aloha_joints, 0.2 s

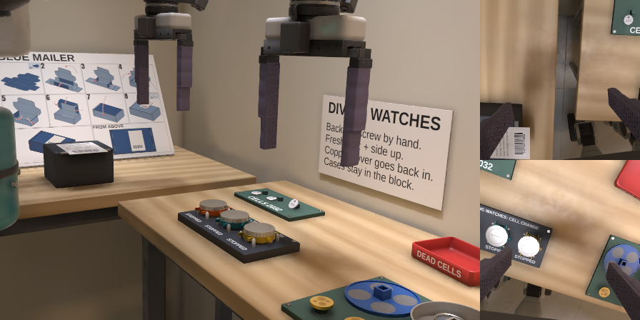R joints 96 44 -85 100 -84 98 -124, 464 -208 158, 0 0 -100, 0 -100 0, 128. L joints 102 38 -91 83 98 -97 46, 526 215 180, 0 0 -100, 0 -100 0, 128. Torso joints 342. Base. Camera -57 -637 277, 67 71 -20, 73 -68 3
[1.772, 0.655, -1.585, 1.442, 1.717, -1.697, 0.797, 1.00, 1.670, 0.775, -1.480, 1.750, -1.469, 1.717, -2.156, 1.00, 0.342, 0.000, 0.000, 0.000]

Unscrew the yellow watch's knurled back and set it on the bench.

[1.774, 0.655, -1.585, 1.445, 1.717, -1.699, 0.801, 1.00, 1.671, 0.781, -1.479, 1.758, -1.470, 1.716, -2.153, 1.00, 0.342, 0.021, 0.001, 0.083]
